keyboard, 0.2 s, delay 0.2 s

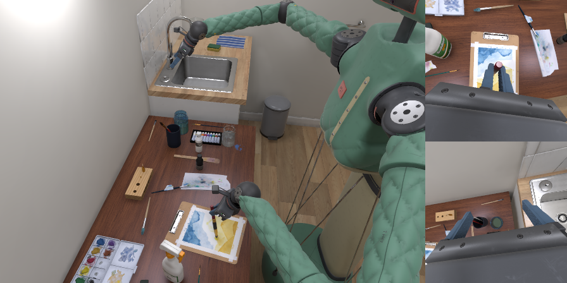R -183 694 1421, -61 79 5, 8 0 100, 109. L 29 943 661, -52 82 25, 44 0 90, 12. Base. Camera 1130, 2 66 75, 100 -2 0

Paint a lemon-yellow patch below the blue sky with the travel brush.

L> d3 w12 x12
